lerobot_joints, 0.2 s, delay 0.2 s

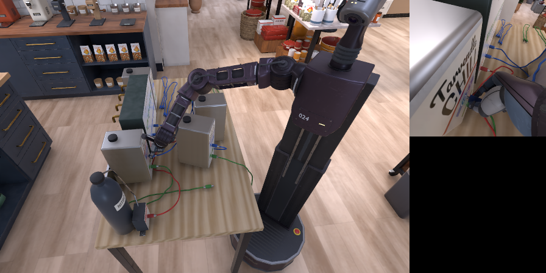R joints 65 66 -109 65 -118 54 -6, 425 -564 1000, 52 -14 -84, -72 -61 -33, 2, tips 14 30 104, 13 51 106, 5 38 52, -8 36 47, -18 35 43. Torso joints 911. Base. Camera 804 69 1830, -55 -44 -71, -62 78 0
{"j1.pos": 64.9, "j2.pos": 65.6, "j3.pos": -108.8, "j4.pos": 64.9, "j5.pos": -117.5, "j6.pos": 54.1, "j7.pos": -6.4, "grip.pos": 3, "thumb_x.pos": 13.9, "thumb_y.pos": 29.7, "thumb_z.pos": 104.0, "index_x.pos": 12.9, "index_y.pos": 51.3, "index_z.pos": 105.8, "middle_x.pos": 5.4, "middle_y.pos": 37.7, "middle_z.pos": 52.4, "ring_x.pos": -8.4, "ring_y.pos": 35.8, "ring_z.pos": 46.9, "little_x.pos": -18.2, "little_y.pos": 35.0, "little_z.pos": 42.6, "t1.pos": 911.0, "forward.pos": 0.0, "left.pos": 0.0, "turn_left.pos": 0.0}

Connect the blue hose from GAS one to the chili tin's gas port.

{"j1.pos": 65.0, "j2.pos": 66.7, "j3.pos": -108.8, "j4.pos": 66.9, "j5.pos": -118.8, "j6.pos": 54.3, "j7.pos": -5.0, "grip.pos": 9, "thumb_x.pos": 14.1, "thumb_y.pos": 25.4, "thumb_z.pos": 104.4, "index_x.pos": 12.8, "index_y.pos": 55.7, "index_z.pos": 106.0, "middle_x.pos": 5.3, "middle_y.pos": 37.5, "middle_z.pos": 52.6, "ring_x.pos": -8.6, "ring_y.pos": 36.0, "ring_z.pos": 46.8, "little_x.pos": -17.6, "little_y.pos": 34.3, "little_z.pos": 43.1, "t1.pos": 911.0, "forward.pos": 0.0, "left.pos": 0.1, "turn_left.pos": 0.0}
